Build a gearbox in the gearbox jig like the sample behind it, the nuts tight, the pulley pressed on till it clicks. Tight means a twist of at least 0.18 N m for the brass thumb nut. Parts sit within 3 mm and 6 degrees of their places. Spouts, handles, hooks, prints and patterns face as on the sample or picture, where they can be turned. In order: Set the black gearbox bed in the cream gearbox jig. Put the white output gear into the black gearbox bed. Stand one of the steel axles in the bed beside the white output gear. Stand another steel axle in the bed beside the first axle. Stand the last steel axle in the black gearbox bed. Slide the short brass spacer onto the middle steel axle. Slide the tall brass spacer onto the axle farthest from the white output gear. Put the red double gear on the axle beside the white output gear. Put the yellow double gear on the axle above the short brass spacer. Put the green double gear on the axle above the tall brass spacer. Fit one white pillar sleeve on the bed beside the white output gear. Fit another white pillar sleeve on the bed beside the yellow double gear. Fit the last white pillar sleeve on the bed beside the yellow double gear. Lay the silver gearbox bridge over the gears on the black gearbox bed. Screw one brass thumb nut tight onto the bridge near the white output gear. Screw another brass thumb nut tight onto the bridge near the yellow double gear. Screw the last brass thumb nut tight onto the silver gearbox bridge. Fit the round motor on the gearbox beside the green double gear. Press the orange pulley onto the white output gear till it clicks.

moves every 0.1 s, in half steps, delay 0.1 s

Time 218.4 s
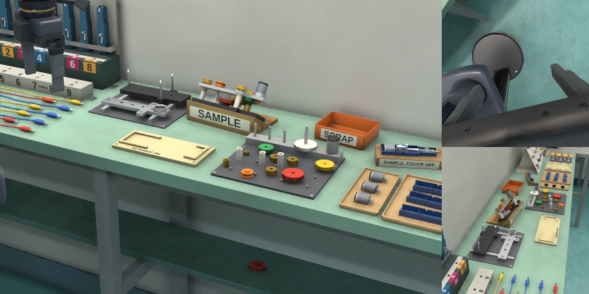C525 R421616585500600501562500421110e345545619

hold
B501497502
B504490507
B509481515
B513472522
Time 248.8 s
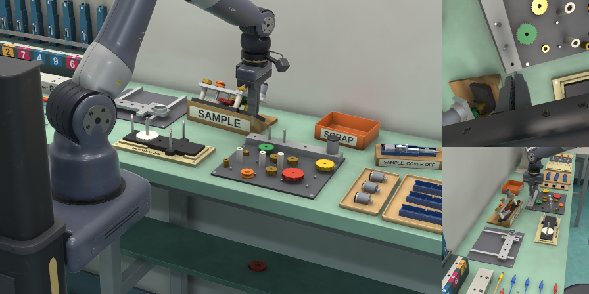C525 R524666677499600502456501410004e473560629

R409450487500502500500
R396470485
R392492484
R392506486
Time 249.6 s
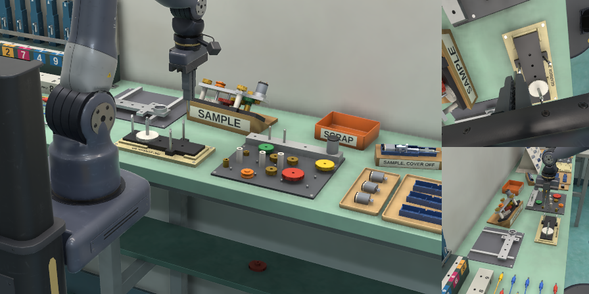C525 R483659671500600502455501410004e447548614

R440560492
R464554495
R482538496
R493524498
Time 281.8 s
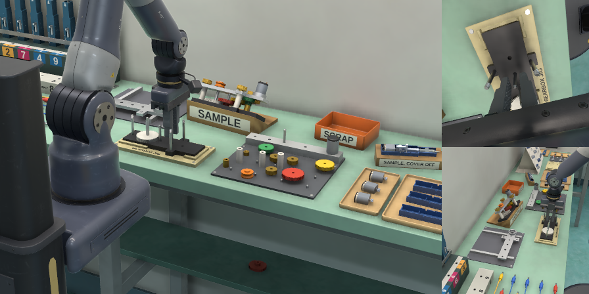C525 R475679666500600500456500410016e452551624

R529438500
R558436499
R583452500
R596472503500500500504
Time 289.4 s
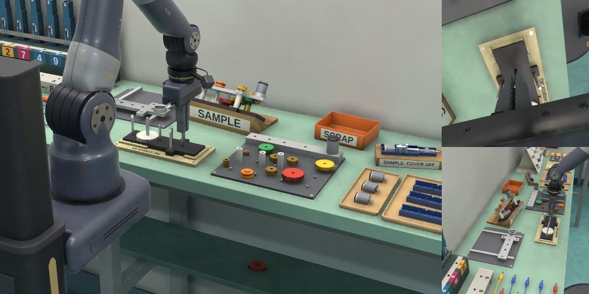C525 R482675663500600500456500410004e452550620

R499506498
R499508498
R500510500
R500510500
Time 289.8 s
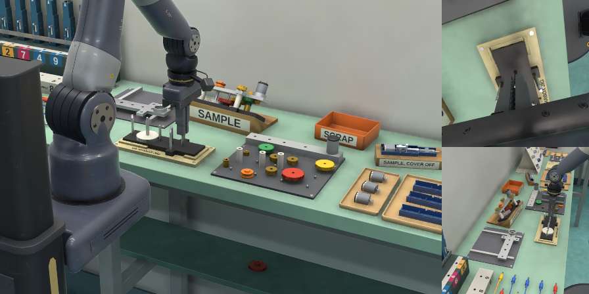C525 R482677663500600500456500410004e453550621

R500514500
R499516498
R499518498
R499518498
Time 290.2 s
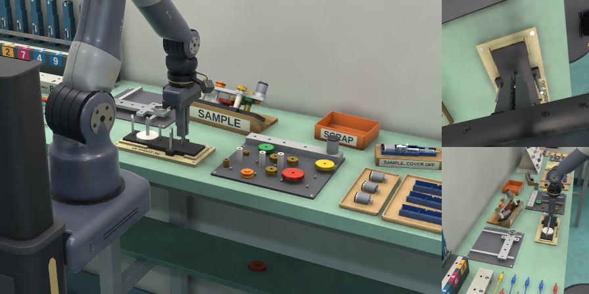C525 R482678663500600500456500410004e454551622

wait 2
R499512498
R499516498
R499520498
R499522498
hold
R499522498501500502500
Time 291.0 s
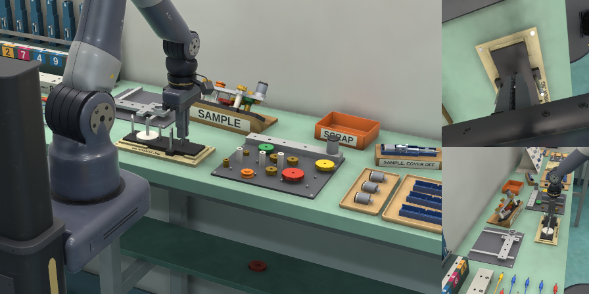C525 R482679663500600500456500410004e454551623

hold
hold
R499514498
R499506498
hold
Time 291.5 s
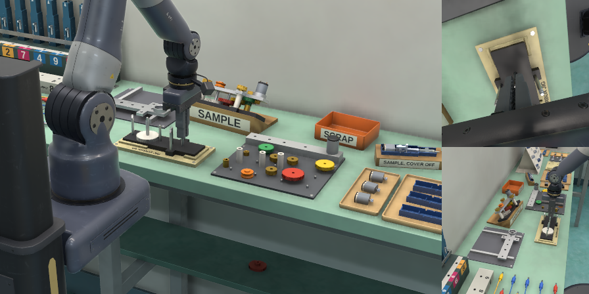C525 R482679663500600501456500410004e454551623

R499504498500500500512
hold
hold
hold
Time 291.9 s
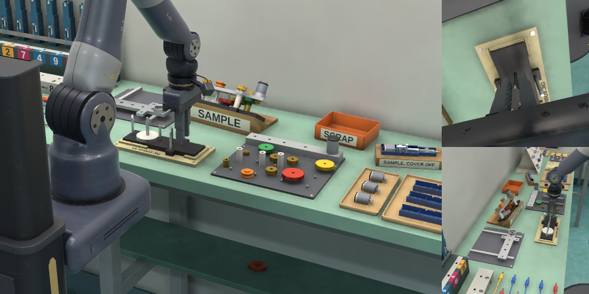C525 R482679663500600501456500410016e455551623

hold
hold
R502478499
R508458500500498500500
R542458495500490500500
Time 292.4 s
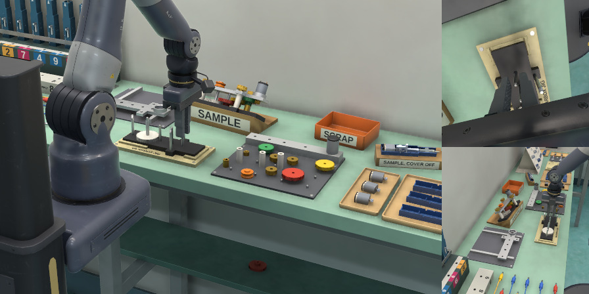C525 R482676663499600501456500410016e454551622

R579472493500478500512
R597498492500468500500
R603520491500460500500
R603534491499456498500
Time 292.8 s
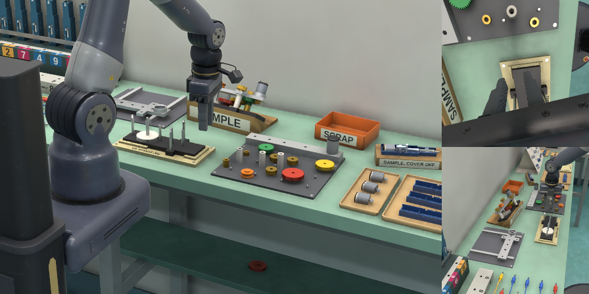C525 R499673662499600501473501404028e458551619

R597540492499458498500
R579540493499464498500
R557536495499472498500
R532526497499484498500
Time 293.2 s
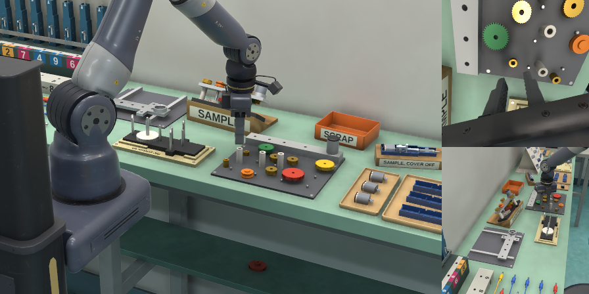C525 R518681660499600500502500400028e473558625

R514516498
hold
hold
R499500498
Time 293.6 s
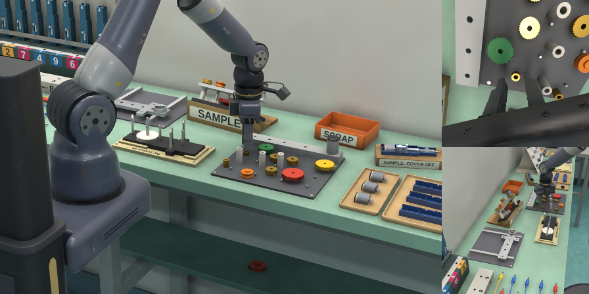C525 R521684660500600500506500400028e477562626

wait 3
R498506501
R498514501
R498520499
R499522498
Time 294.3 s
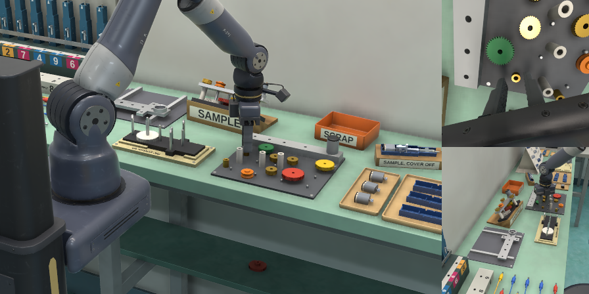C525 R521686660500600500506500400028e478562627

R499516498
hold
hold
R500500500500500500472
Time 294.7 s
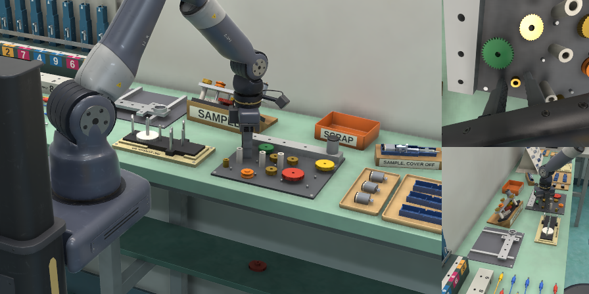C525 R521689660500600500506500400028e480564628

hold
hold
hold
hold
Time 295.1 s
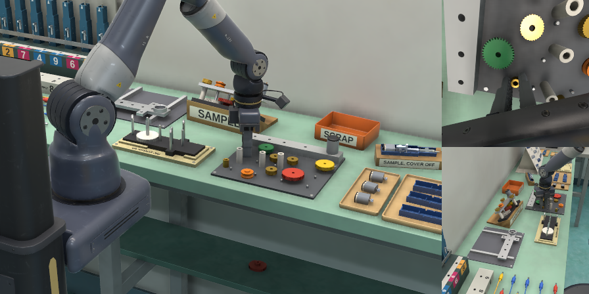C525 R521689660500600500506500400013e480564628

hold
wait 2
R487484499500506500500
R471468502500514500500
R450456505500520500500
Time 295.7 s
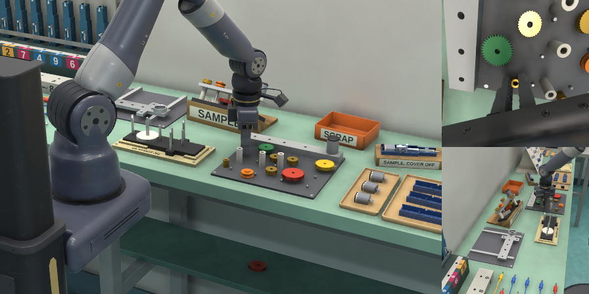C525 R520687660500600500503500400012e479563628

R432450508501524502500
R422448509501526502500
R419452507500528500500
R417458508500528500500
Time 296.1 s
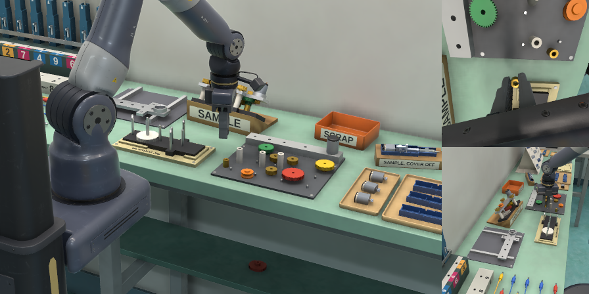C525 R505677662500600500485500401012e467555624

R418462510501526502500
R414466511501526502500
R418476510501526502500
R429492507500522500500
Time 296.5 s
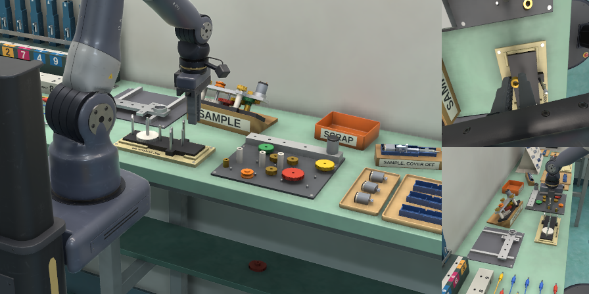C525 R486669664500600500465500406012e453550618

R450508505500516500500
R472516503501510502500
R490516501
hold
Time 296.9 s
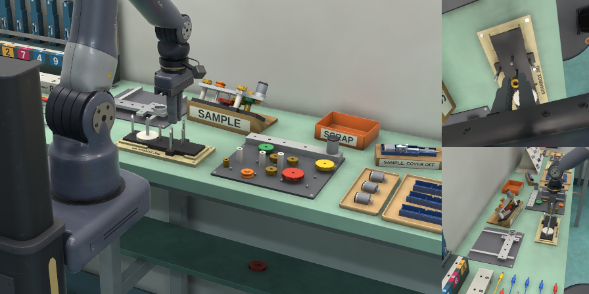C525 R477670665499600500455500411012e448548617

hold
hold
R498500501
R496504501
R494508502
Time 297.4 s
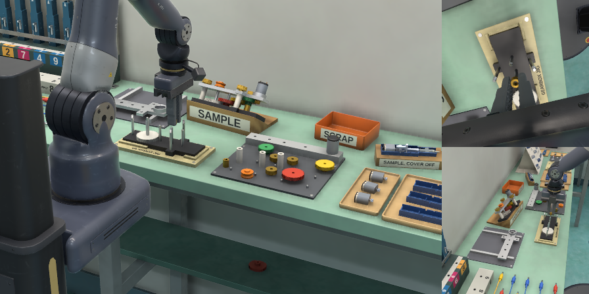C525 R476671665499600500455500411012e449549618

R493508504
R494506502
R498506501
R502508499
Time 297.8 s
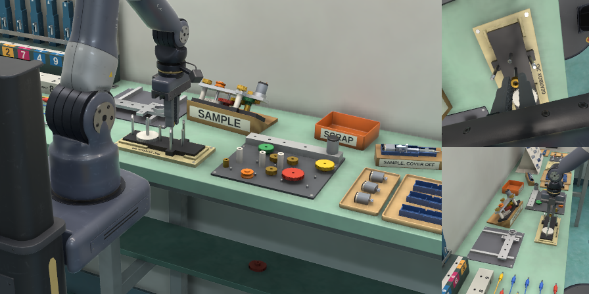C525 R475673666499600500455500410012e449549619

R502508499
R499508498
R499508498
R499510498
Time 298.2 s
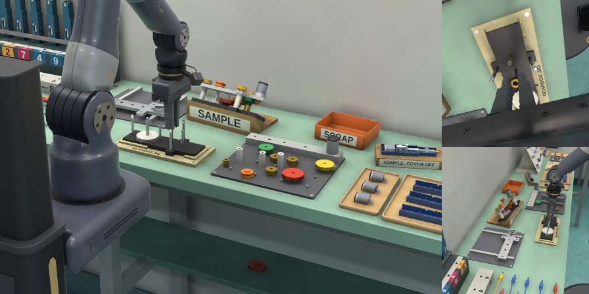C525 R475675666499600500455500411012e450550621

R499512498
R499512498
R500510500
R500510500
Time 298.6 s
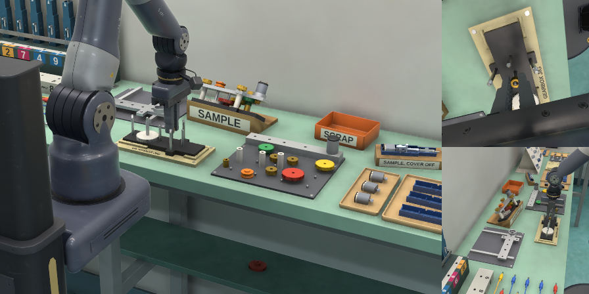C525 R475677666499600500455500411012e451550623

R502510499
R501510498
R499510498
R499510498
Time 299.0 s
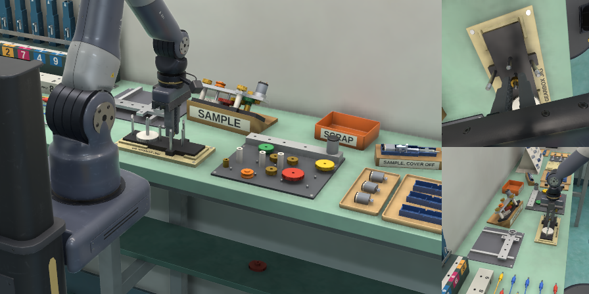C525 R475680666499600500455500411012e452551624

R500512500
R500512500
R500510500
R499510498
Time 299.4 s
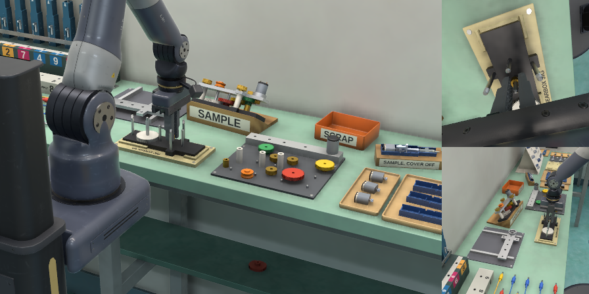C525 R475682666499600500455500411012e453552627

R501510498
R502510499
R500508500
hold
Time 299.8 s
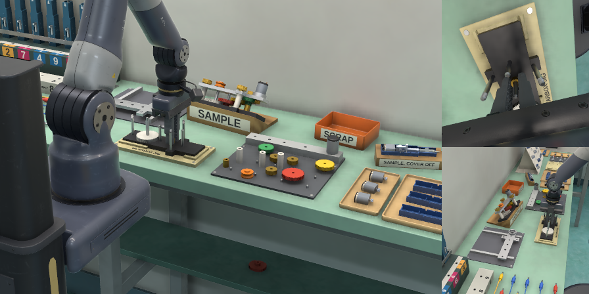C525 R475685666499600500455500411012e454553628

hold
R499500498500500500510
hold
hold
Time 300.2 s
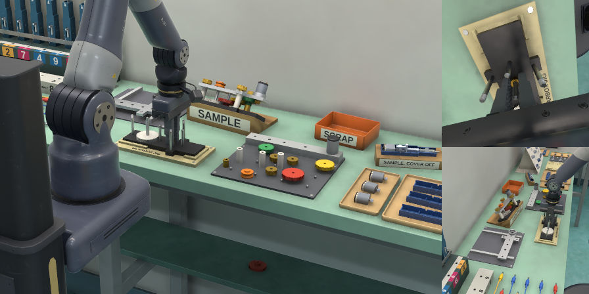C525 R475685666499600500455500411017e455554629

hold
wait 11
R502478499
R503452497
R514426490502496499500
